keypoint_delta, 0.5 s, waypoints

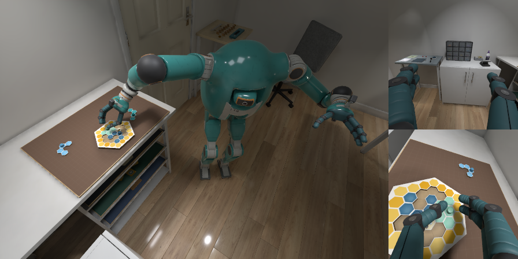R -385 669 591, -58 62 -53, -80 -34 49, 21, tips 0 -20 146, 12 18 147, -12 18 147. L 548 485 423, -47 7 -88, -88 3 48, 126, tips 0 75 145, 12 -74 147, -12 -74 147. Base. Camera 1596, 4 76 65, 100 -5 0

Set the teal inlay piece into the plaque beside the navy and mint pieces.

R572505635548500475548500448t500502500i500499500m500498500 L500500500 B500500500
